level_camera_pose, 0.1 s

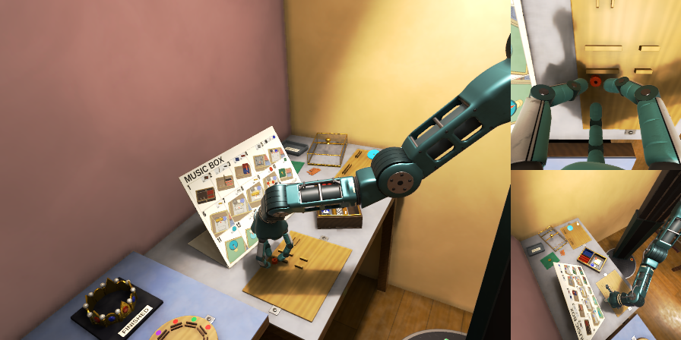R -24 702 755, 0 100 0, 46 0 -89, 31, tips 0 -22 153, 19 11 153, -25 15 152. Base. Camera 734, -5 48 87, 99 10 0
R494676439500600500546500411031t500500500i500500500m500500500 B500500500

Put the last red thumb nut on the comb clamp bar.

R494679439500600500546500411031m500500501
